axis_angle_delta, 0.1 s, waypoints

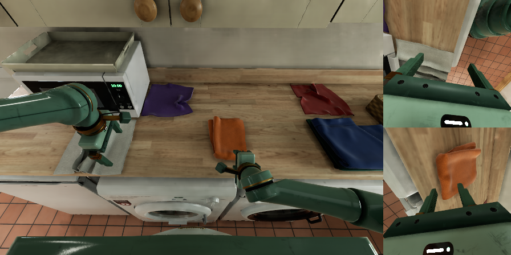R 378 -168 979, 70 -1 -71, 71 0 70, 50. L 373 254 1086, 11 -1 -99, -99 1 -11, 108. Base. Head 0 52. Camera 100 0 1528, 62 0 -78, 0 -100 0

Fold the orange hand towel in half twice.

right position: 2.1 -0.9 2.6; rotation: 0.00 1.00 -0.05 10.8; gripper: 6.1
left position: 0.1 0.0 0.0
base: 0.0 0.0 0.0
head: 0.0 0.4
